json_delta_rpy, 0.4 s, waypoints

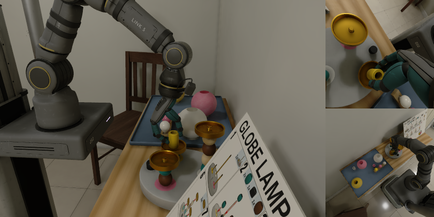R 432 -88 96, 42 8 -90, -89 -16 -43, 25, tips 13 19 104, 18 58 105, 3 57 105. Base. Camera 479 -659 410, -12 92 -38, 99 12 -3

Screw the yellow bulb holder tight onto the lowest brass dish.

{"arm": {"position": {"x": 0.4, "y": -0.5, "z": 0.1}, "rotation": {"roll": 0.1, "pitch": -0.5, "yaw": 10.2}, "grip": 0.39, "thumb": {"thumb_x": 0.1, "thumb_y": -3.4, "thumb_z": 0.2}, "index": {"index_x": -0.1, "index_y": 3.7, "index_z": 0.1}, "middle": {"middle_x": -0.1, "middle_y": 4.0, "middle_z": 0.3}}, "base": {"forward": 0.3, "left": -0.4, "turn_left": 0.0}}
